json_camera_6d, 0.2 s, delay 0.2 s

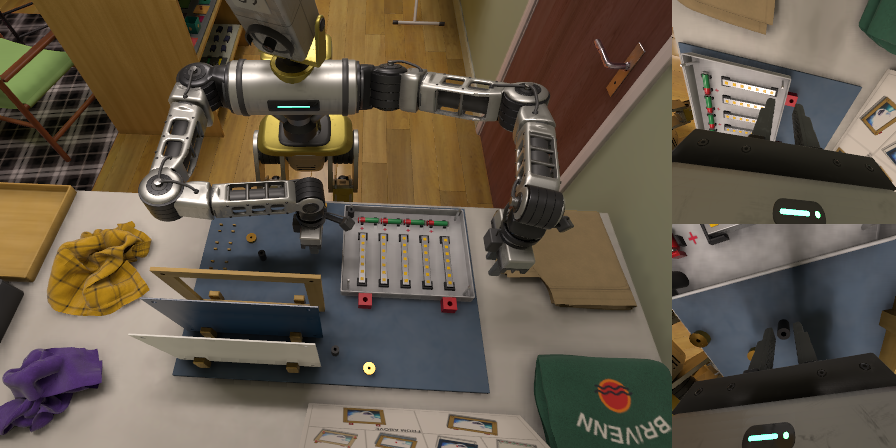R -53 49 996, 1 52 85, -5 85 -52, 26. L 324 81 806, 0 52 86, -6 86 -52, 26. Base. Camera 1726, 0 -52 -86
{"right": {"position": [-0.053, 0.049, 0.996], "rotation": [0.999, 0.040, -0.035, -0.052, 0.851, -0.522], "gripper": 0.026}, "left": {"position": [0.324, 0.081, 0.806], "rotation": [0.998, 0.046, -0.031, -0.055, 0.855, -0.515], "gripper": 0.026}, "base": [0.000, 0.000, 0.000]}

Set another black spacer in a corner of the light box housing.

{"right": {"position": [-0.053, 0.049, 0.994], "rotation": [0.999, 0.040, -0.035, -0.052, 0.851, -0.522], "gripper": 0.000}, "left": {"position": [0.324, 0.081, 0.807], "rotation": [0.998, 0.046, -0.031, -0.055, 0.855, -0.515], "gripper": 0.026}, "base": [0.000, 0.000, 0.000]}
